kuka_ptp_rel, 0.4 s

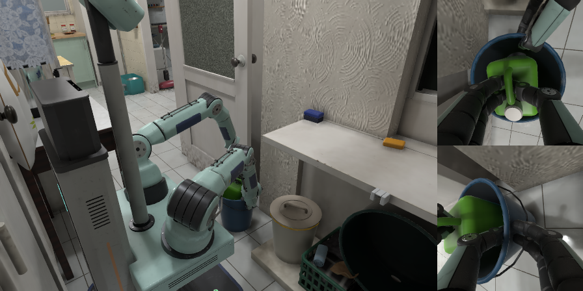R joints -28 103 -16 61 121 21 4, 668 236 261, 37 54 -76, -8 -79 -61, 4, tips 0 -12 176, 15 13 178, -15 16 178. L joints -3 73 -33 79 27 27 -35, 685 339 342, 14 0 -99, -98 -16 -14, 0, tips 0 8 175, 15 -5 178, -15 -5 176. Torso joints 222. Camera -247 -807 1354, 51 73 -46, 81 -59 -4

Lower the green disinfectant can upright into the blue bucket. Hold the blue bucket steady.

R: PTP_REL {A1 0.10, A2 0.00, A3 0.12, A4 -0.09, A5 -0.24, A6 -0.15, A7 0.19}
R: GRIP(0.0)
L: PTP_REL {A1 0.52, A2 0.93, A3 0.21, A4 -1.06, A5 -0.13, A6 0.02, A7 0.19}
L: SET_thumb({thumb_x 0.0, thumb_y 24.3, thumb_z 15.4})
L: SET_index({index_x 0.0, index_y -22.4, index_z 11.7})
L: SET_middle({middle_x 0.0, middle_y -19.6, middle_z 10.2})
